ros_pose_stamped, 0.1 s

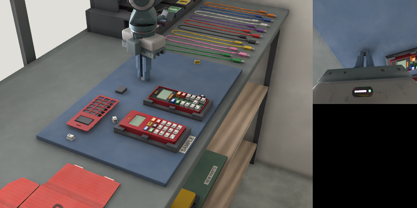R 678 -13 26, 0 0 -100, -94 33 0, 7. Camera 302 816 556, 31 -76 -57, -92 -38 0
pose: {position: {x: 0.6784, y: -0.0131, z: 0.0263}, orientation: {x: 0.579, y: -0.815, z: -0.001, w: 0.000}}
gripper: {position: 0.0072}

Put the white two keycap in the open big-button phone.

pose: {position: {x: 0.6785, y: -0.0131, z: 0.0272}, orientation: {x: 0.579, y: -0.815, z: -0.001, w: 0.000}}
gripper: {position: 0.0057}
